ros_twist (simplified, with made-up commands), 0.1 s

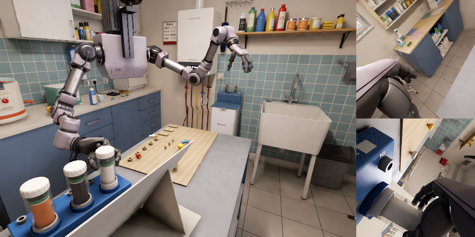R 625 -344 130, 99 -8 -15, 9 100 1, 51, tips 14 14 124, 23 80 125, 5 80 125, -12 43 56, -28 40 51. L 592 425 424, 0 0 -100, -100 0 0, 96, tips 15 12 123, 26 -105 124, 5 -106 125, -16 -106 122, -40 -102 103. Base. Camera 1208 -492 496, -74 59 -33, 62 78 1

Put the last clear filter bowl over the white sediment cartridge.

right_twist: {linear: {x: -0.004, y: -0.009, z: 0.000}, angular: {x: 0.04, y: 0.08, z: 0.00}}
right_gripper: {position: 0.036}
right_thumb: {thumb_x: -0.015, thumb_y: -0.130, thumb_z: 0.050}
right_index: {index_x: 0.010, index_y: 0.066, index_z: 0.018}
right_middle: {middle_x: 0.000, middle_y: 0.064, middle_z: 0.031}
right_ring: {ring_x: 0.000, ring_y: 0.000, ring_z: 0.000}
right_little: {little_x: 0.000, little_y: 0.000, little_z: 0.000}
left_twist: {linear: {x: 0.000, y: 0.000, z: 0.000}, angular: {x: 0.00, y: 0.00, z: 0.00}}
left_gripper: {position: 0.096}
left_thumb: {thumb_x: 0.000, thumb_y: 0.000, thumb_z: 0.000}
left_index: {index_x: 0.000, index_y: 0.000, index_z: 0.000}
left_middle: {middle_x: 0.000, middle_y: 0.000, middle_z: 0.000}
left_ring: {ring_x: 0.000, ring_y: 0.000, ring_z: 0.000}
left_little: {little_x: 0.000, little_y: 0.000, little_z: 0.000}
cmd_vel: {linear: {x: 0.000, y: 0.000}, angular: {z: 0.00}}
